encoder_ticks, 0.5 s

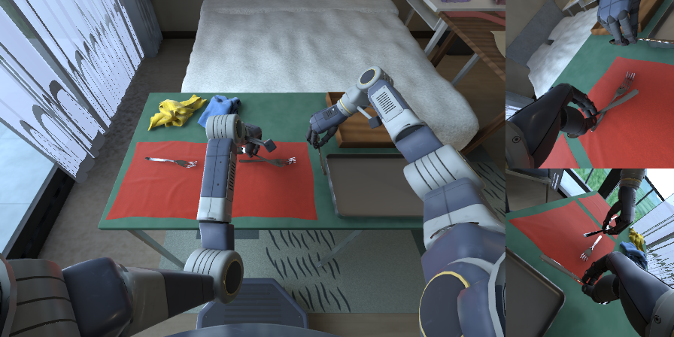R joints 27 66 -62 33 89 -89 -98, 565 -221 869, 0 -3 -100, -14 99 -3, 2, tips 16 38 124, 24 55 125, 6 55 125, -10 42 56, -22 42 51. L joints -52 35 46 82 -13 -72 -20, 528 0 870, 0 0 -100, -91 41 0, 1, tips 15 -38 124, 23 -55 125, 7 -54 125, -10 -43 56, -22 -42 51. Torso joints 600. Base. Head 0 57. Camera 77 -2 1452, 55 0 -83, 0 -100 0
2355,2798,1345,2419,3060,1035,931,2,16,38,124,24,55,125,6,55,125,-10,42,56,-22,42,51,1451,2444,2575,2983,1904,1224,1820,1,15,-38,124,23,-55,125,7,-54,125,-10,-43,56,-22,-42,51,600,0,0,2048,2047,2699

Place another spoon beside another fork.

2357,2797,1346,2422,3059,1031,935,0,17,50,120,23,50,124,5,51,123,-11,42,57,-21,41,52,1448,2442,2575,2988,1903,1222,1821,0,16,-50,120,22,-49,123,6,-49,123,-10,-42,56,-21,-42,50,600,-1,0,2048,2047,2699
